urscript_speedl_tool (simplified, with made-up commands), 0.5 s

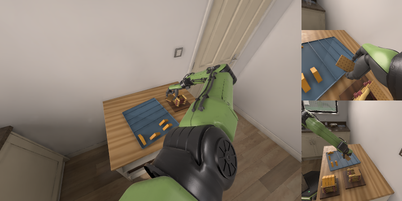R 161 576 588, -15 97 -19, -85 -4 52, 26, tips 15 18 125, 15 74 126, 6 44 67, -10 41 59. Base. Head -52 46. Camera 750, 0 72 69, 100 0 0

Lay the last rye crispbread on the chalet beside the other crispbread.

speedl(in_tool([-0.146, -0.073, 0.006, 0.07, -0.40, 0.47]), a=5)
rq_move(226)
set_thumb([0.000, 0.000, 0.000])
set_index([0.000, 0.000, 0.000])
set_middle([0.000, 0.000, 0.000])
set_ring([0.000, 0.000, 0.000])
set_base([0.000, 0.000, 0.000])
set_head([0.00, 0.00])
